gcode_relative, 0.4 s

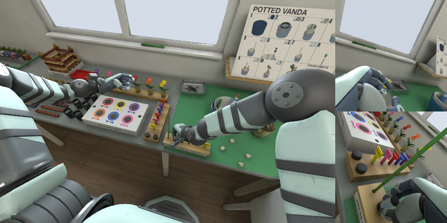R 436 59 856, -8 13 -99, 87 50 -1, 10, tips 13 29 104, 20 52 105, 6 52 106, -8 34 53. L 534 279 1059, 11 -94 -32, -99 -11 -1, 8, tips 14 -25 90, 15 -54 92, 5 -37 62, -8 -34 56. Base. Head 15 51. Camera 128 21 1446, 60 16 -78, 25 -97 0

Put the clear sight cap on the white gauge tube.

T1 G91 G1 X0.0 Y-0.4 Z27.6 A0.0 B0.0 C0.0 S0.0
T1 M100 (thumb) -0.2 -3.8 1.9
T1 M100 (index) 0.0 0.3 0.9
T1 M100 (middle) -0.1 1.0 0.3
T1 M100 (ring) 0.0 0.1 -2.5
T2 G91 G1 X0.3 Y-0.1 Z-0.1 A0.0 B0.0 C0.0 S7.7
